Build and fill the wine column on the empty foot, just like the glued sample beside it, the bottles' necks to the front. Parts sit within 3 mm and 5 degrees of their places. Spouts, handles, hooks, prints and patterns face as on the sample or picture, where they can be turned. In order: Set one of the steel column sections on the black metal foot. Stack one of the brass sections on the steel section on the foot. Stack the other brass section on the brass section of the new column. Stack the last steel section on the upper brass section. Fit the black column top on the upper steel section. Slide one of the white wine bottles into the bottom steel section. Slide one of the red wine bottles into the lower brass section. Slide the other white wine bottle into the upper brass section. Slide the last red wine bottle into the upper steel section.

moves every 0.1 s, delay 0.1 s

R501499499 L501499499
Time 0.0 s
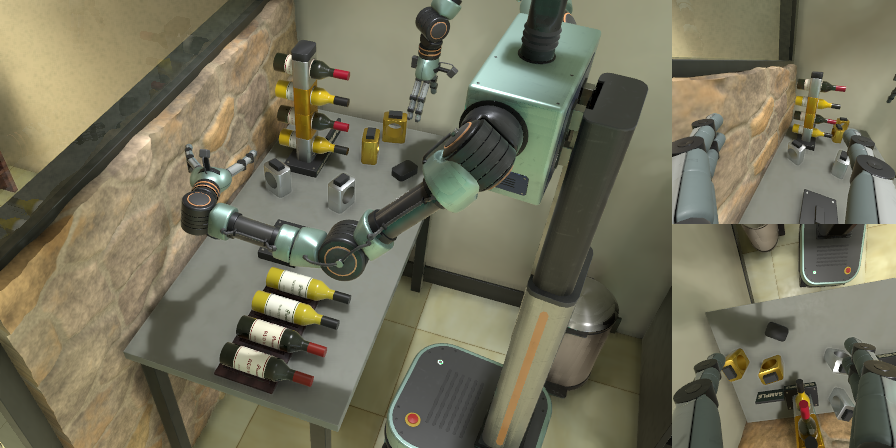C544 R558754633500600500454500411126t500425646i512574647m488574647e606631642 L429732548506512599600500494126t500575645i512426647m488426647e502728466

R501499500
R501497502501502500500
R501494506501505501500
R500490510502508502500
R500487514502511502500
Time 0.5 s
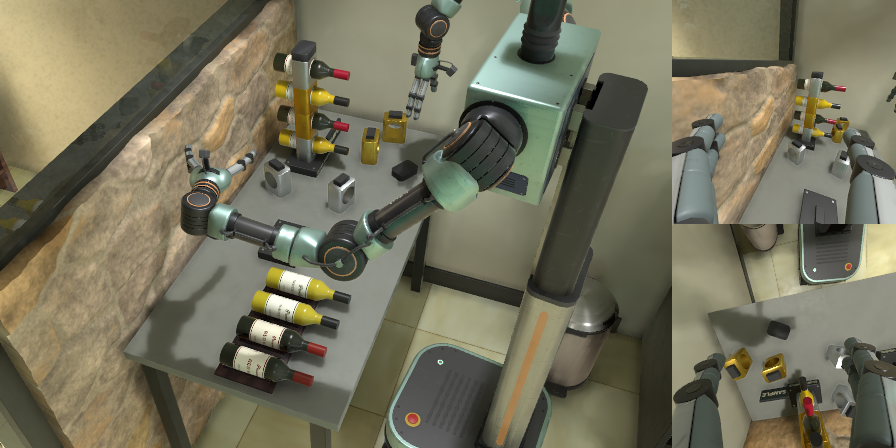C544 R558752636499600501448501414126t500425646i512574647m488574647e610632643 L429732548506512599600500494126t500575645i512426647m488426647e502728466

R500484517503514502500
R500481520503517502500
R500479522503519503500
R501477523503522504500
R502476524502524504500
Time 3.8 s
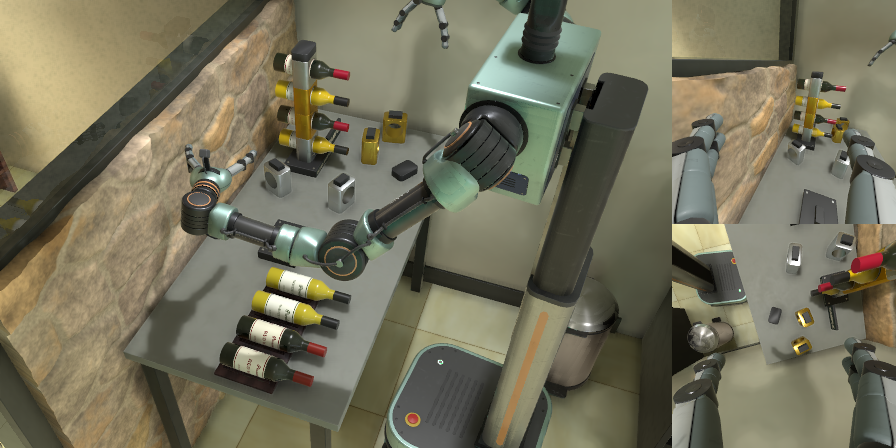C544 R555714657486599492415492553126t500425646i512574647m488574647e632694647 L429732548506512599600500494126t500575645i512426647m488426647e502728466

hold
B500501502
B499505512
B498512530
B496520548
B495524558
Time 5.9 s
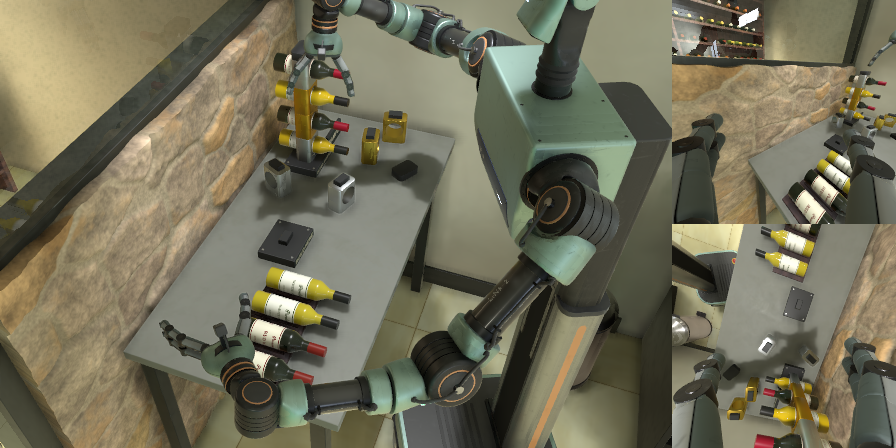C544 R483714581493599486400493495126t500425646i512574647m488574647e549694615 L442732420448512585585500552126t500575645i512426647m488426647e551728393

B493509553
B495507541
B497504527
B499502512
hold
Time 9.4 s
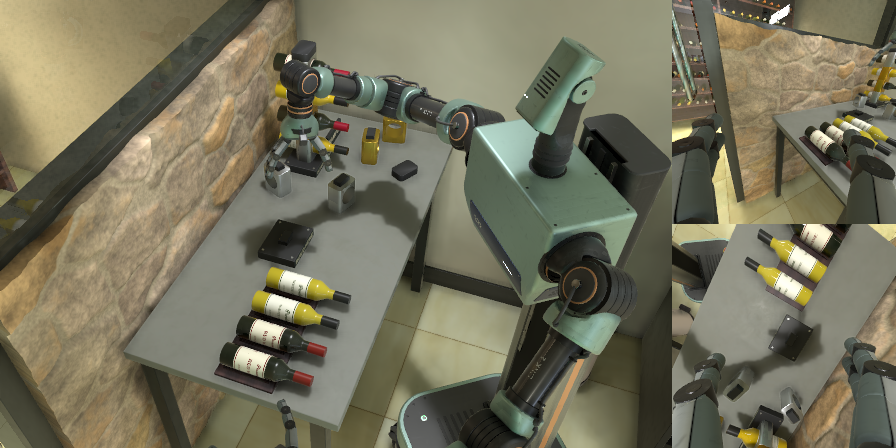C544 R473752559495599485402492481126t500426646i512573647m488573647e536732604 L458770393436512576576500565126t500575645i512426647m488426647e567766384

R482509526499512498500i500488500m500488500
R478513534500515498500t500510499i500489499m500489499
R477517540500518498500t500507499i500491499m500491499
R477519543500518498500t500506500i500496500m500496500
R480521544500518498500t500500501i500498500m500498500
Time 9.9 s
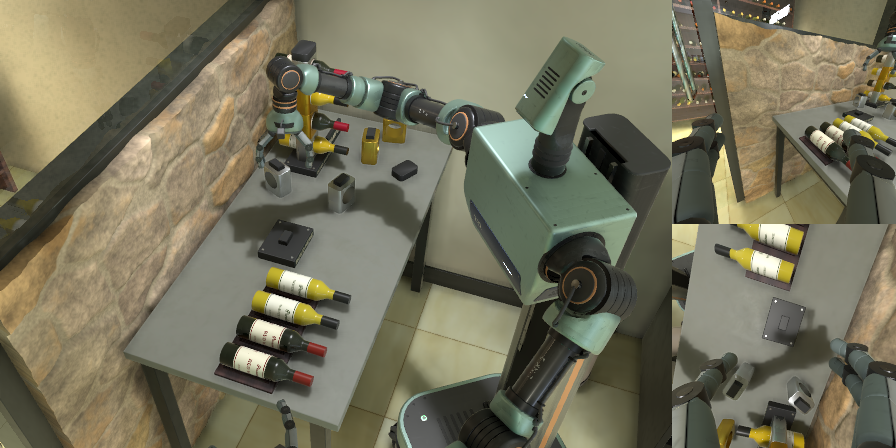C544 R462759576496599485400497508099t500441645i512557646m488557646e535733603 L457770393436512576576500565126t500575645i512426647m488426647e566766384

R481523545500519498500t500510502i500488501m500488501
R484524544500519499500t500501500i500499500m500499500
R486525544499519499500t500505500i500496500m500496500
R489526545499519500500t500498499i500505500m500505500
R491527544499519501500
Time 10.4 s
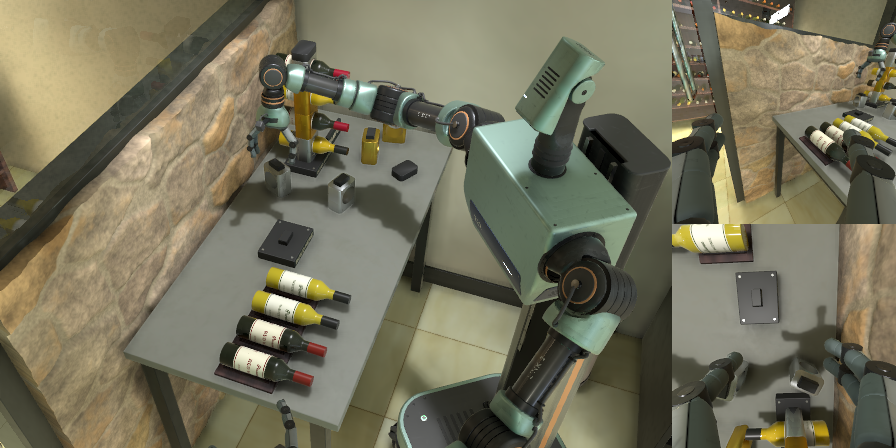C544 R453773600494599484409501541090t500445646i512552647m488552647e533735601 L457770393436512576576500565126t500575645i512426647m488426647e567766384

R495528544499519501500t500498499i500503500m500503500
R498529545499519502500 L502499499
R502530545499519502500
R505529544500519502500
R505520529500513501500
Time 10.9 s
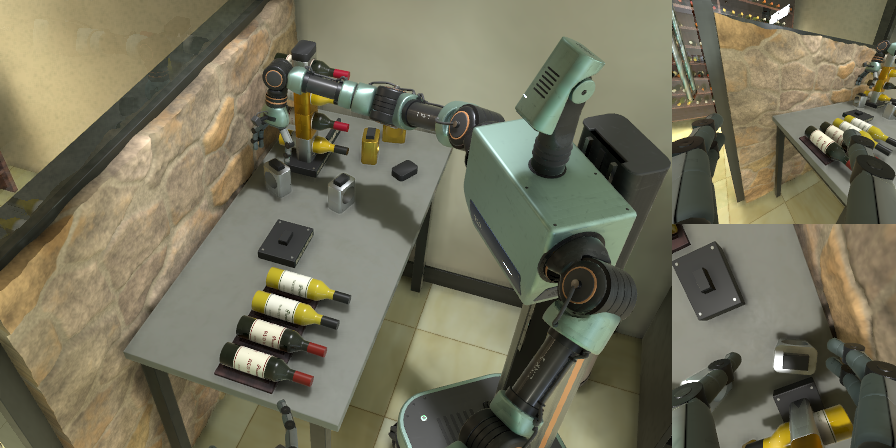C544 R451788623486598485427501569095t500444645i512555647m488555647e533735601 L458770393436512576576500565126t500575645i512426647m488426647e567766384

R503509514500507501500
R501501503
hold
R502498499
hold
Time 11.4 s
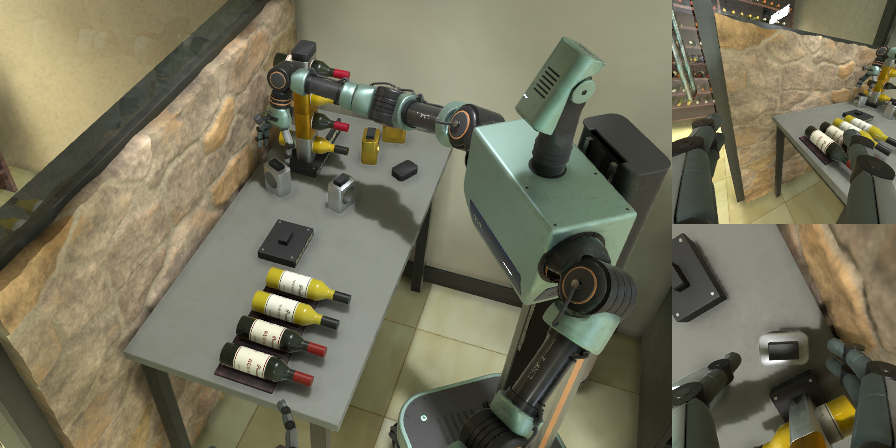C544 R452791627485598485432500573095t500444645i512555647m488555647e533736600 L458770393436512576576500565126t500575645i512426647m488426647e567766384

hold
hold
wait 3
R501498498
hold
hold
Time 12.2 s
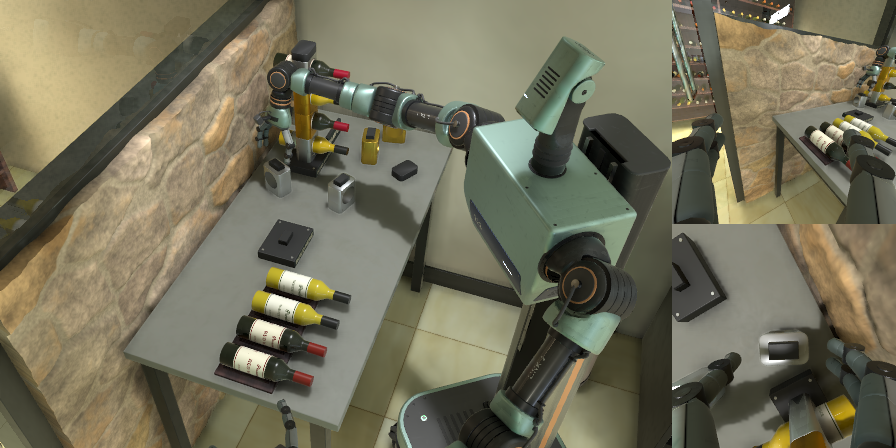C544 R452791626485598485431500573095t500444645i512555647m488555647e533736600 L458770393436512576576500565126t500575645i512426647m488426647e567766384

hold
R502506500
R502514500
R502523500
R502527500501501500500t500506500i500497500m500497500
R502529499t500507500i500496500m500496500
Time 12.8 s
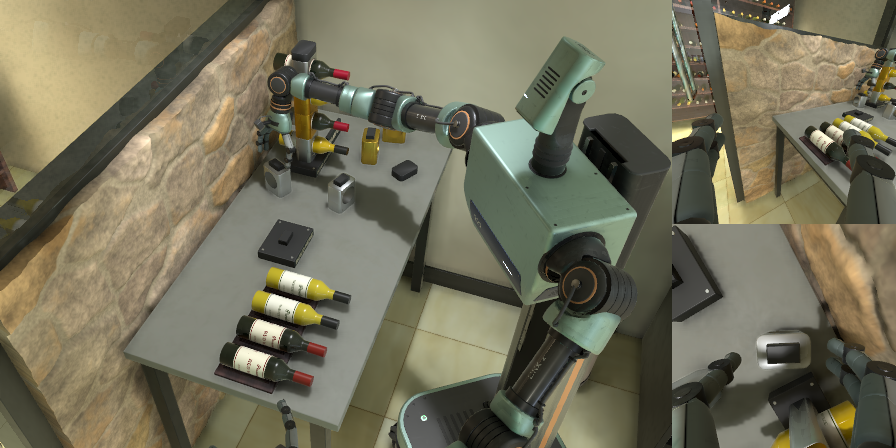C544 R452798627485598485432500573095t500444645i512555647m488555647e531739598 L458770393436512576576500565126t500575645i512426647m488426647e567766384

R502528500
R501522499t500502500i500496500m500496500
R501515499i500496500m500496500
R501507499t500501500i500496500m500496500
R502501499t500502500i500496500m500496500
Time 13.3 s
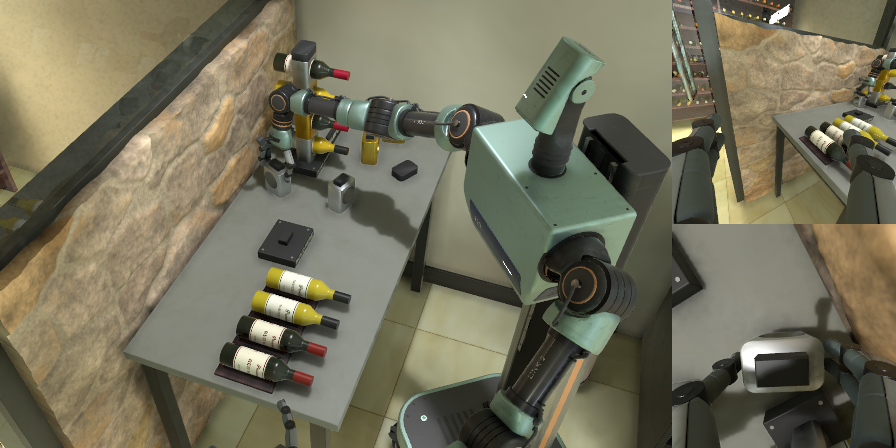C544 R452810627485598486432500573083t500450645i512549647m488549647e529742595 L458770393436512576576500565126t500575645i512426647m488426647e567766384

Rt500503500i500496500m500496500
Rt500503500i500496500m500496500
Rt500503500i500496500m500496500
Rt500498500i500496500m500496500
Rt500504500
Rt500519499i500486499m500486499
Rt500534494i500477496m500477496
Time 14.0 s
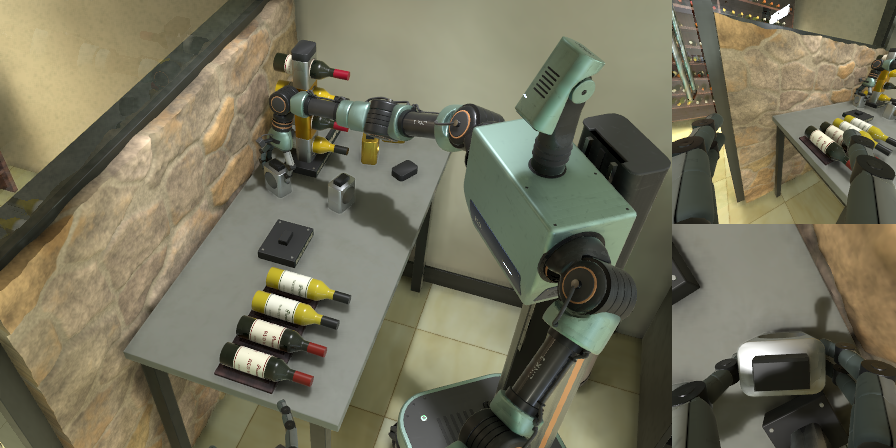C544 R452810627485598486432500573075t500452645i512544647m488544647e529742595 L458770393436512576576500565126t500575645i512426647m488426647e567766384

Rt500537492i500473495m500473495
Rt500538490i500470494m500470494
hold
hold
Rt500537491
hold
R501498500
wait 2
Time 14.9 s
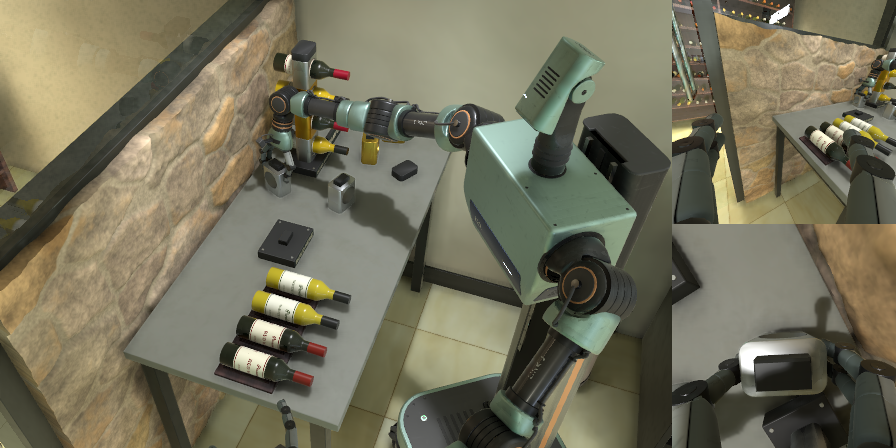C544 R452810627485598486432500573071t500455645i512543647m488543647e529742594 L458770393436512576576500565126t500575645i512426647m488426647e567766384

hold
R502491499
R501485498500501500500
R499480492500504501500
R497479482500509501500
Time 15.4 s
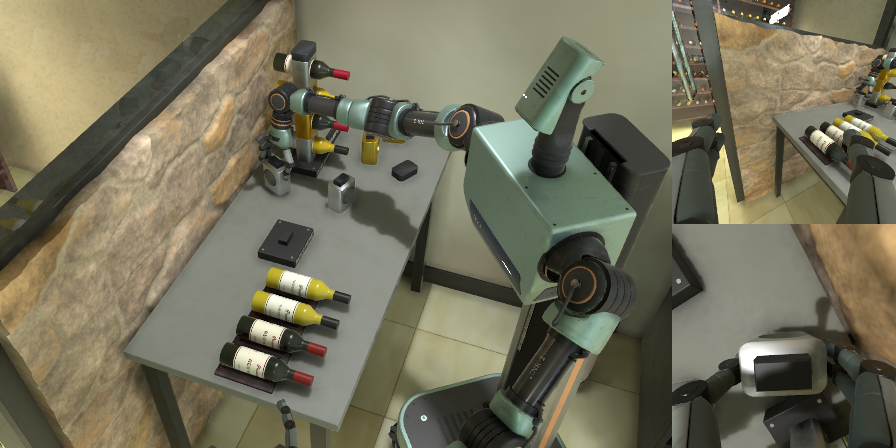C544 R451806626484598487434500575071t500455645i512543647m488543647e531741597 L457770393436512576576500565126t500575645i512426647m488426647e567766384

R497479470501514500500
R499479460501517499500
R503480452501519499500
R507482448501520499500
R512486447500520499500
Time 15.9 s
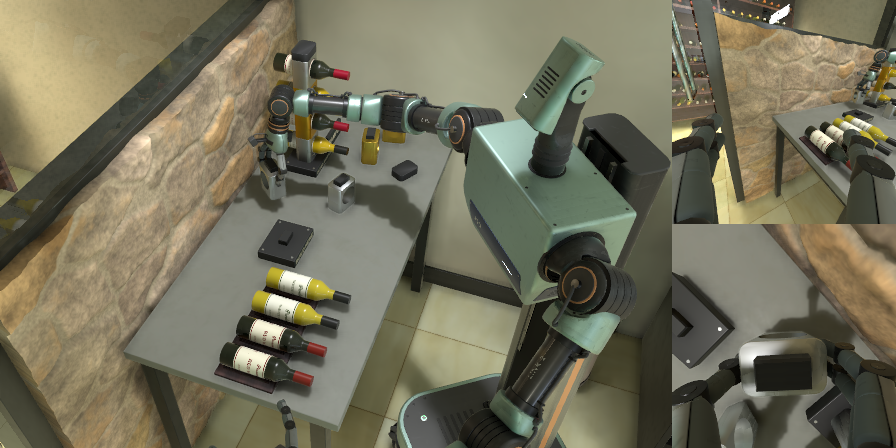C544 R451797606483598494459498591071t500455645i512543647m488543647e541741603 L458770393436512576576500565126t500575645i512426647m488426647e567766384

R516489449500520499500
R520491450501521499500
R522493453501520499500
R525494455500520500500
R527495456499521501500
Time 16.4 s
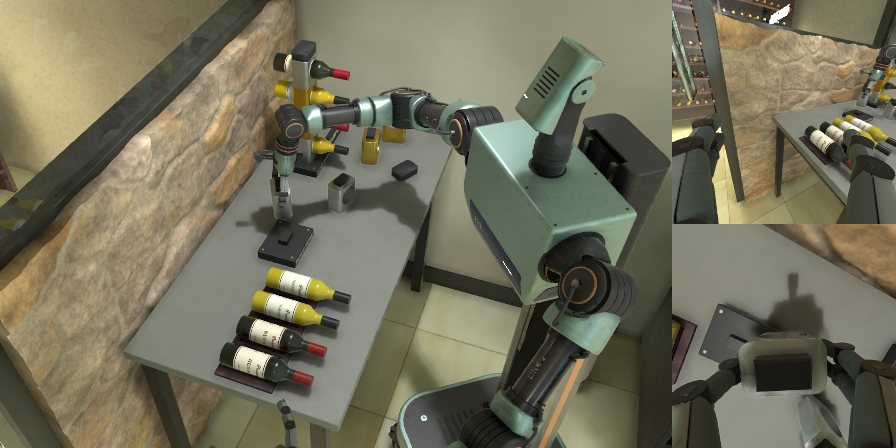C544 R461794581483599502493497600071t500455645i512543647m488543647e546740606 L458770393436512576576500565126t500575645i512426647m488426647e567766384

R527494461499520501500
R528495462499520501500
R528496466499520502500
R527497469498520503500
R521498478498515502500
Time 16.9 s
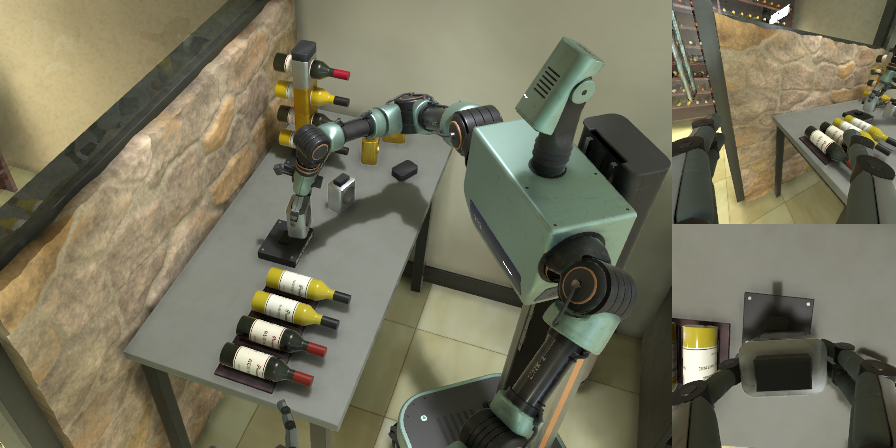C544 R474793562481598507528499596071t500455645i512543647m488543647e549745605 L458770393436512576576500565126t500575645i512426647m488426647e567766384

R513498487499508501500
R507499495500503500500
hold
hold
hold
hold
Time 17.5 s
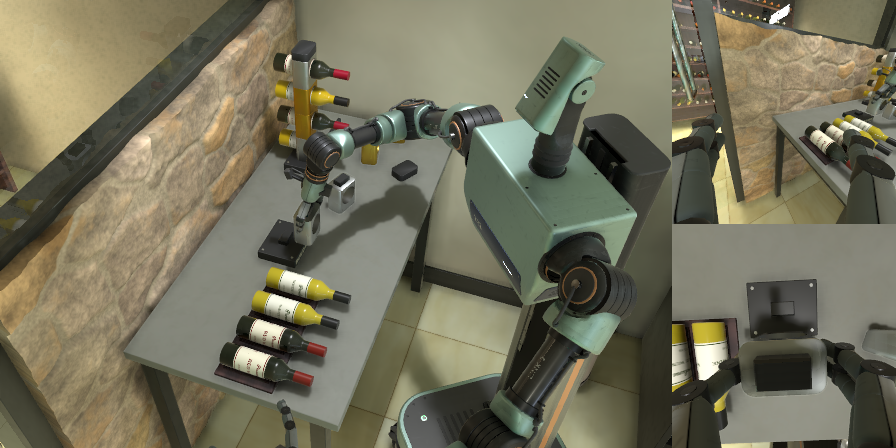C544 R477793559481598508535499594071t500455645i512543647m488543647e550747603 L458770393436512576576500565126t500575645i512426647m488426647e567766384

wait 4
R501499500
hold
hold
hold
R494500504
